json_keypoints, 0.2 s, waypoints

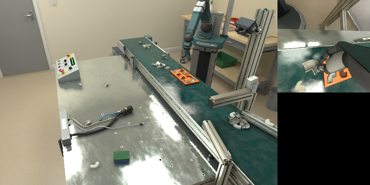R 518 -83 966, 10 -61 -79, 3 79 -61, 0, tips 23 35 125, 22 48 119, 5 40 64. Base. Camera 2286 436 1774, -74 -41 -53, -48 88 0
{"arm": {"points": [506.3, -9.9, 1060.9, 517.8, -90.9, 972.5, 518.3, -75.1, 960.3], "thumb": [22.8, 35.4, 125.1], "index": [21.9, 48.4, 119.4], "middle": [5.3, 40.2, 64.1]}, "base": [0.0, 0.0, 0.000]}

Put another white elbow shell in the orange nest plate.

{"arm": {"points": [512.9, 20.0, 1058.6, 546.6, -56.4, 971.8, 542.7, -41.3, 959.3], "thumb": [23.5, 37.5, 124.0], "index": [21.7, 47.8, 119.1], "middle": [5.4, 40.2, 64.0]}}
